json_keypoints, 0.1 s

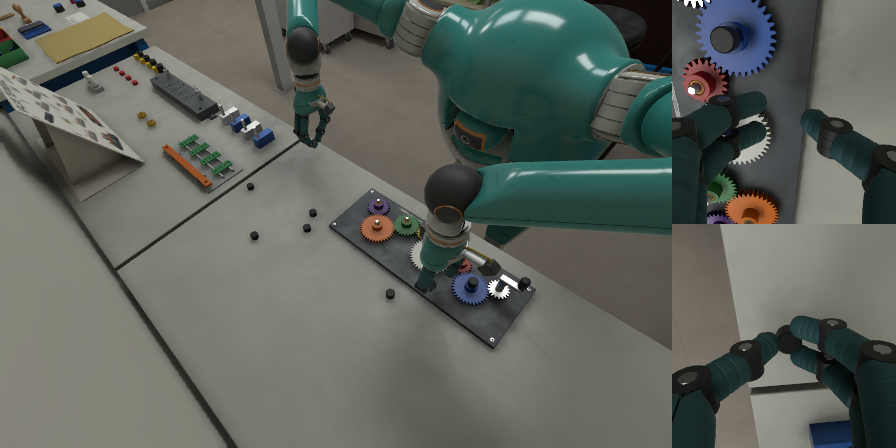R 378 -316 58, 7 1 -100, 99 12 7, 6, tips 0 -11 145, 12 12 147, -12 12 146. L 460 171 77, -8 -1 -100, 99 11 -8, 23, tips 0 20 145, 12 -20 147, -12 -20 146. Base. Camera 747 326 639, -32 -52 -79, -77 62 -10
{"right": {"points": [369.8, -317.1, 177.3, 364.8, -317.1, 56.7, 391.0, -314.0, 58.5], "thumb": [0.0, -11.4, 145.3], "index": [11.5, 12.4, 146.8], "middle": [-11.5, 11.8, 146.5]}, "left": {"points": [469.6, 172.1, 196.4, 481.0, 173.8, 75.1, 438.5, 169.2, 78.6], "thumb": [0.0, 20.2, 144.9], "index": [11.5, -19.7, 146.5], "middle": [-11.5, -19.8, 146.2]}, "base": [0.0, 0.0, 0.000]}

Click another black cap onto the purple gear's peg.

{"right": {"points": [372.9, -267.3, 188.5, 370.9, -266.7, 68.1, 390.7, -264.4, 69.5], "thumb": [0.0, 3.2, 138.3], "index": [11.5, -1.0, 141.4], "middle": [-11.5, 1.0, 141.9]}, "left": {"points": [509.9, 138.9, 183.9, 521.9, 140.3, 62.6, 479.2, 135.6, 66.0], "thumb": [0.0, 20.0, 144.9], "index": [11.5, -20.4, 146.3], "middle": [-11.5, -19.9, 146.3]}, "base": [0.1, 0.2, 0.000]}
